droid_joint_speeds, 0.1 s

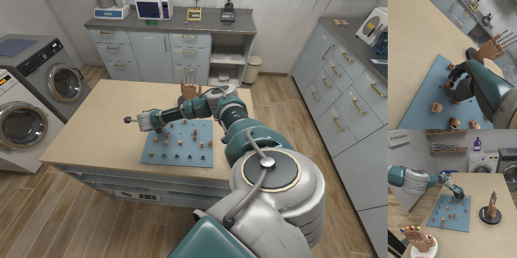R joints 59 44 -90 80 30 -75 109, 592 -307 40, 1 -4 -100, 57 -82 4, 26, tips 15 26 125, 23 68 126, 6 67 125, -10 40 66, -22 39 59. Torso joints 884. Base. Camera 105 -59 717, 41 -44 -80, -73 -68 0

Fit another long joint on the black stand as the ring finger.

[-0.01, 0.00, 0.00, -0.01, -0.01, 0.02, 0.00, 0.74, 0.000, 0.023, 0.000, 0.000, -0.015, 0.000, 0.000, -0.010, 0.000, 0.000, 0.000, 0.000, 0.000, 0.000, 0.000, 0.000, 0.000, 0.000, 0.00]
